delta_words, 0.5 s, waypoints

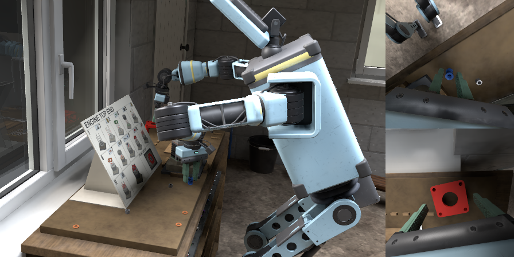R -144 568 2002, -18 98 0, -2 0 100, 108. L 34 618 1400, 1 100 0, -83 1 -56, 30. Base. Camera 665, 2 29 96, 100 -7 0

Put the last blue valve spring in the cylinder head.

R right 0 L right 1 close 30
